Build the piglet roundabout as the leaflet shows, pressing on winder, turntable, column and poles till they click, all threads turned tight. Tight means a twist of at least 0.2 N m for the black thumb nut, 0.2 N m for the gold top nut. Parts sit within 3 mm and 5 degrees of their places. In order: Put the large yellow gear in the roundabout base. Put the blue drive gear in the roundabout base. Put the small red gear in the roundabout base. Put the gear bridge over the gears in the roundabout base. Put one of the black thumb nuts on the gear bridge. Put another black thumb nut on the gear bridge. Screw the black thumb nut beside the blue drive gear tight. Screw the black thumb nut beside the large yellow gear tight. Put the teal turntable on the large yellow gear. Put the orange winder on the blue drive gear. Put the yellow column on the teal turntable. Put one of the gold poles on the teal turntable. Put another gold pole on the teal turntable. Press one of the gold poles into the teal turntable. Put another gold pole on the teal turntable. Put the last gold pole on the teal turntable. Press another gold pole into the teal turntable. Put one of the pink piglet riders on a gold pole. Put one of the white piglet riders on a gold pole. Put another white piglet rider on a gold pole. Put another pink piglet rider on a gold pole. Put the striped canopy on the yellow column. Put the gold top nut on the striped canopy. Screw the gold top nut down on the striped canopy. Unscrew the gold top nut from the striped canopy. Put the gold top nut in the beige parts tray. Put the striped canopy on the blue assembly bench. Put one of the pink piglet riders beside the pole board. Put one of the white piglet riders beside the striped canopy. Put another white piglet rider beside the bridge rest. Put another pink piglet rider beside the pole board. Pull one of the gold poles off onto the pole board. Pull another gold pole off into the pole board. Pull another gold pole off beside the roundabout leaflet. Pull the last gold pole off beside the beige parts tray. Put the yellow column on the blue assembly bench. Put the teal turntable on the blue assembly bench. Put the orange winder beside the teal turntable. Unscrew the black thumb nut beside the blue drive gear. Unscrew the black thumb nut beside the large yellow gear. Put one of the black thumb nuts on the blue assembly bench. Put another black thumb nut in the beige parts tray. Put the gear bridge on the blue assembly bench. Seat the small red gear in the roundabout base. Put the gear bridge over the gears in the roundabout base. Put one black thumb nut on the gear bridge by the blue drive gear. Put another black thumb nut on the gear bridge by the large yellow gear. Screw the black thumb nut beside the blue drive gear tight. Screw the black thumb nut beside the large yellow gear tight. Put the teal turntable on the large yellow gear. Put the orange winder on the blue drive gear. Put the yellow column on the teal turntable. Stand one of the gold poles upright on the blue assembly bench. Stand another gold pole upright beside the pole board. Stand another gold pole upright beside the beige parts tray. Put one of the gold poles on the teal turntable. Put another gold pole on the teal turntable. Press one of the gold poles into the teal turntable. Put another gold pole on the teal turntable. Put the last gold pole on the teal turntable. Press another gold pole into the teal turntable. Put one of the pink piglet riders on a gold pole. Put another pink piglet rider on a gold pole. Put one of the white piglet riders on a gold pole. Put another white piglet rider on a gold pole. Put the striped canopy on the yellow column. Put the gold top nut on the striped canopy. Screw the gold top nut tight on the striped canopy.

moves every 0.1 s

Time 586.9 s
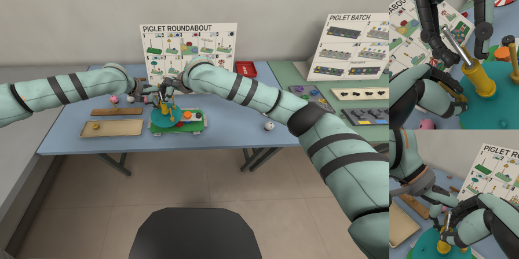C557 R470591343445582482469499595021t513523605i520556605m506555606e570568299 L462609351514599491448500415020t513479605i521446606m506445605e390550286 E501546

L502504498502500503500
L501504498
L500502498m500499500
hold
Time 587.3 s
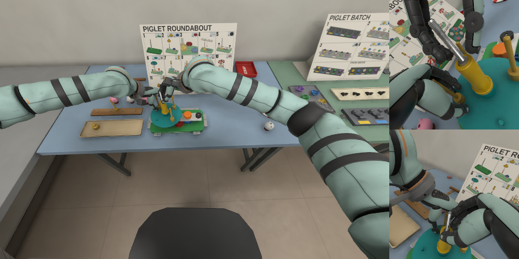C557 R470591343445582483469499595020t513523605i520556605m506555606e570568299 L462611351512599493448500415026t513481605i521441606m506442605e391551286 E501546

hold
L501499499
hold
Rt500506500i500494500m499494500 Lt500494500i499507499m500505500
hold
Rt500506500i500494500m500494500 Lt499494500i500507500m500505500
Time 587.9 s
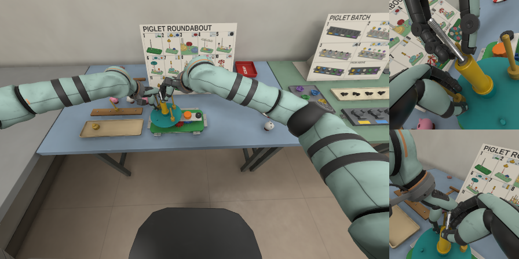C557 R470591343445582483469499595011t513528605i520551606m505550606e570568299 L462611351512599493448500415018t513477605i520447605m506445605e391551286 E501546

Rt500505500i500494500m500494500 Lt499497500i500505500m500505500
Rt500505500i500494500m500494500 Lt499500500i500505500m500505500
Rt500505500i500494500m500494500 Li500506500m500505500
Ri500494499m500495499 Li500505500m500505500
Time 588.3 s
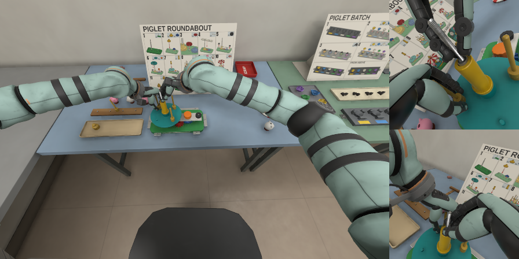C557 R470591343445582483469499595001t513531605i520546606m505544606e570568299 L462611351512599493448500415012t513477605i520452606m506451605e391551286 E501546

Rt501510496i499495498m500496497 Li500506500m500505500
Rt503523488i497489494m499490493 Lt500496499i500503499m500500499
Rt505534479i495484491m498485489 Lt502482495i498506497m499505497
Lt504469487i497511494m499511494
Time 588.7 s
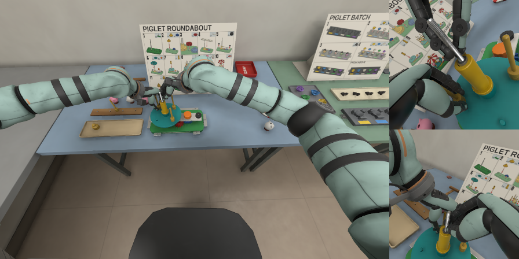C557 R471591343445582482469500595000t511538602i521544605m506542604e569568298 L462611351512599492448500415008t513475605i520455605m505452605e390551286 E501546

Ri495483491 Lt505463481i496516491m499516491
R499498498t506528483m498485491 L500498499t503471487i497513494m499513493
R499499498 L500497499t502476490i497511495m499512494
R499501498 L500495500t503473487i497512494m500514492
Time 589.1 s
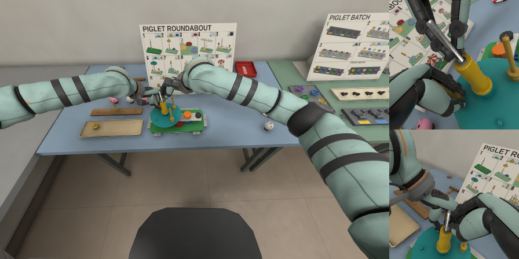C557 R470591343445582483469500595000t511539602i520544605m505542604e569568299 L462611351512599493448500415005t513472604i521458604m504452605e390551286 E501546

R499502498 L500492500t504470485i495511494m500516491
R498503498 L499490500t504467482i495513493m499518489
R498504498 L499488500
L499487500t504466482i494515493m497521488
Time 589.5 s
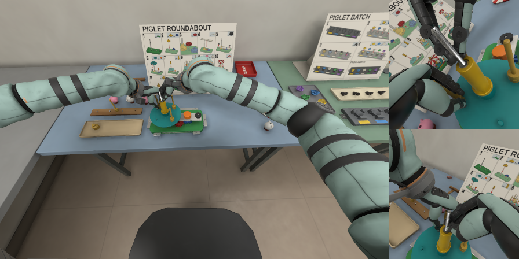C557 R470591343445582483469499595000t512539602i520545605m505541604e569568299 L462608351512599493448500415005t513471604i519456605m506451605e390550286 E501546

L499487501t505465481i496518491m498519489
L499494499t504469484i497515493m498519490
Ri495481491 Lt503475489i497510495m499516492
Lt503481490i498511495m499508496
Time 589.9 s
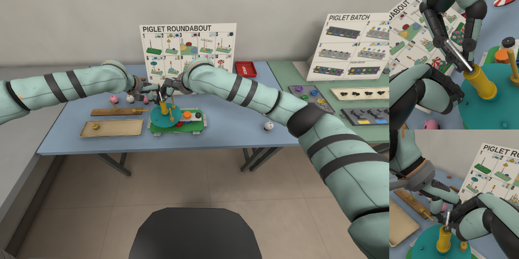C557 R470592343445582483469499595000t512540602i520545606m505541604e569568299 L461606351512599493448500415000t513462601i518459604m504461601e390549286 E501546

Lt504479489i497514494m499508497
Lt500503504i502500501m502496505
Lm502496504
Lt499501502
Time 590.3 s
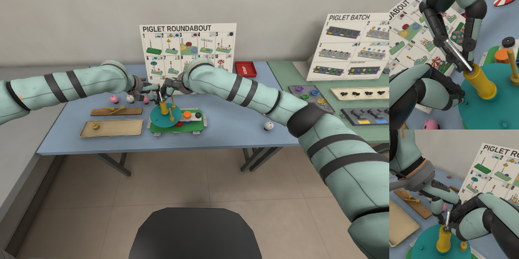C557 R470592343445582483469499595000t512540602i520545606m505541604e569568299 L461606351512599493448500415000t514464604i520457606m505459604e390549286 E501546

Lt500489496i498508497m499504498
Li498508497
Lt500496498i499504498m500502499
R499499499 Lt500500499i499503499m501499501
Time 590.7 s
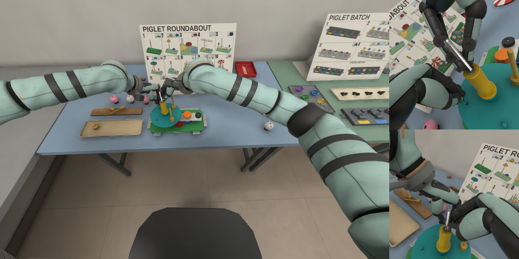C557 R470592343445582482469499595000t512540602i520545606m505541604e569568299 L461606351512599493448500415000t513463604i521458605m505461604e390549286 E501546

Lt500499499m501500500
R499499499
Lt499498499i499503499m499500500
Rt506528482i495481490m499486491
Rt505527484i495482491m499487492 Li499502499
Rt502514493i498491496m500493496 Lt499500500i499500500m500497501
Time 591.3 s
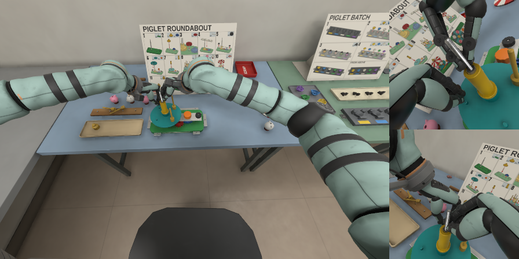C557 R471591343445582482469500595000t512539602i521545606m505540604e570568299 L462606351512599493448500415000t513464603i521458606m504460604e390549286 E501546

Rt500499500i499500500m500501500 L500498499t499508501i501492501m500489502
R499498498i499501500 Lt499516501i501486501m501482501
Rt499499500i499502500m498500499 Lt500517501i501484500m501483501
Rt500498500i499502500m500501499 Lt500511500i499488499m501489499
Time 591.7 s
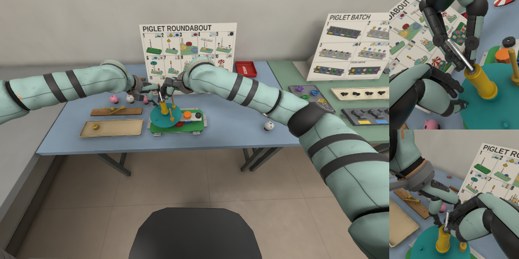C557 R471591343445582483469500595000t511537602i520547606m505543605e570568298 L462606351512599492448500415018t513476605i521446606m505445606e390548285 E501546

Rt500497500i500503500m500502499
Rt501488501i500509499m500510500 L499490499
Rt501480502i500511500m500513501 L498476500
Rt502479501m500512501 L497466501
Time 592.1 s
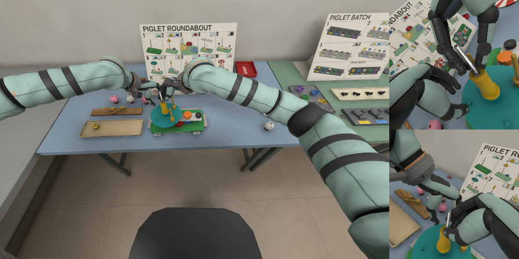C557 R471591343445582482469499595013t512527603i520554605m505551604e570568298 L461602351512599493448500415028t513481604i520440605m506440605e389546285 E501546

Rt501491501i500505500 L496460502
R506491501t500499500 L484467502
R514480503 L467482500
R516476503501497499500m500501500 L455492500
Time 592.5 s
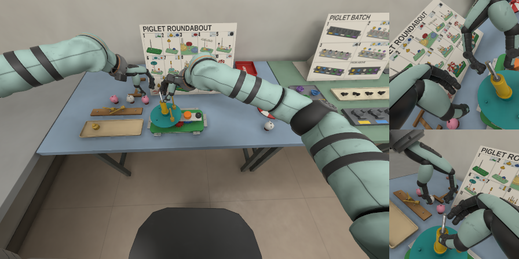C557 R473587344445582483469499595028t513519604i520559606m505558605e572566299 L453589352512599493448500415028t513481604i520440605m506440605e385540281 E501546

R514479501503492498500 L451497500
R509486499505488497500 L454499500
R504495497506485496500 L460499499
R502500495507484496500 L473499499
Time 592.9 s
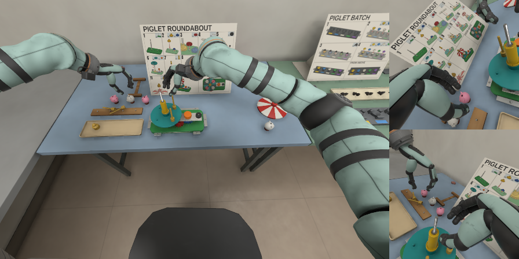C557 R477582344452586480453495588027t512519604i520559605m505559605e575562299 L433589353512599493448500415028t513481604i520440605m506440605e379540272 E501546

R501501494507483496500 L489498500
R500501494507483495500 L499498499
R500501494507484495500
R500501494507484496500
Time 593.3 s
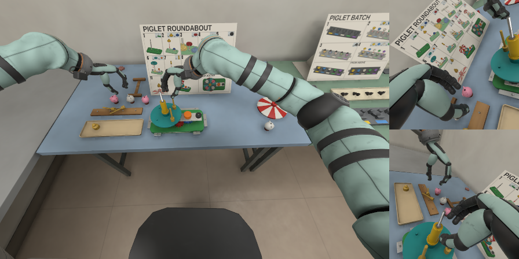C557 R477584342464591479432490573027t512519604i520559605m505559605e573562300 L430589353512599493448500415028t513481604i520440605m506440605e378540271 E501546

R499501493507483496500
R500502493507483495500
R500501493507483495500
R500501493507483496500
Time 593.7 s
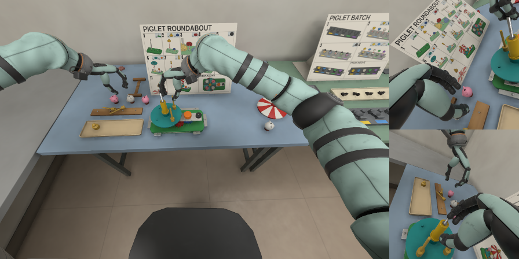C557 R477585339476595481415489551027t512519604i520559605m505559605e570562300 L430589353512599493448500415028t513481604i520440605m506440605e378540271 E501546

R500502493507484496500
R500502494507484495500
R499501492507483495500
R498501490507483495500
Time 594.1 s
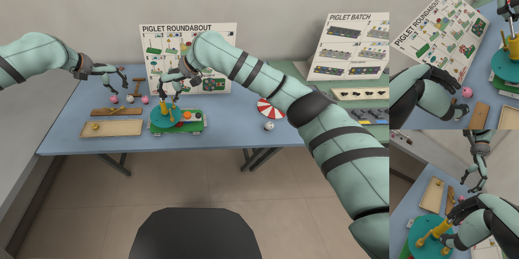C557 R478586337487598487404491528026t512519604i520559605m504557604e566561300 L429589353512599492448500415028t513481604i520440605m506440605e378540271 E501546

R497502489507482495500m501503501
R496503489507482495500m503504502
R495503489507482495500m503505502
R497505490506484495500m503506502
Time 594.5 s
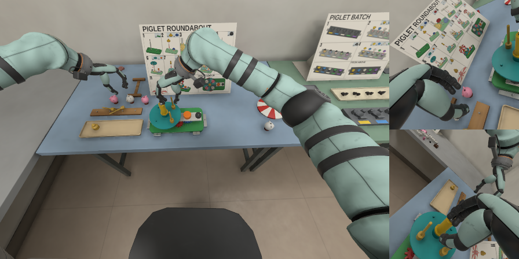C557 R477587335495600495400495502025t512519604i520559605m504555605e563561301 L429589353512599493448500415028t513481604i520440605m506440605e378540271 E501546

R497511491505488496500
R498510493503492497500i499500500m503508502
R498507494
Rm505509501
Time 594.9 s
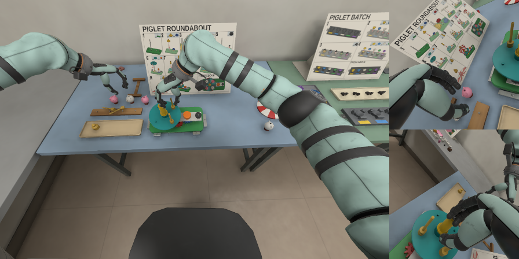C557 R477590334498600500401498490025t512519604i521558605m504556605e561562301 L429589353512599492448500415028t513481604i520440605m506440605e377540271 E501546

hold
Rm505509501
hold
Ri498502500m505509502
Rm505510502 L497498498
Rm506510502
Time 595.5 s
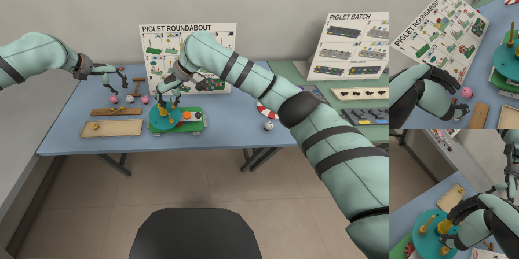C557 R477590334498600500400498490026t512519604i520557605m504557605e561562301 L429589353512599492448500415028t513481604i520440605m506440605e377540271 E501546

hold
Ri498503500
Rm507509502
R496503495
R496503496m507509501
R495503497i498504500m507509501
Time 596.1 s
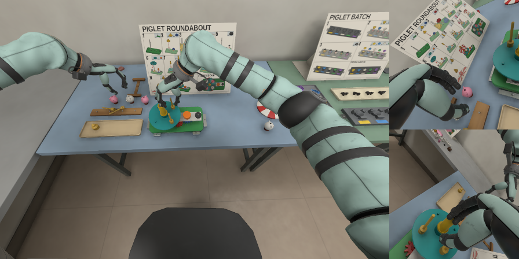C557 R478590335497600500400497490026t512519604i520557605m505559606e561562301 L429589353512599492448500415028t513481604i520440605m506440605e377540271 E501546

R495503499m508508501
R495503500
R495503501i498504500
R495503502
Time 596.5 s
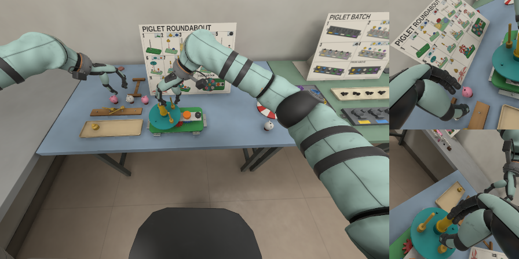C557 R477590337497600500401498490027t512519604i520558605m505560606e559561301 L429589353512599492448500415028t513481604i520440605m506440605e377540271 E501546

R495503503i498504500m507507500
R495503502
R495502502m506506500
R495502502m505505500
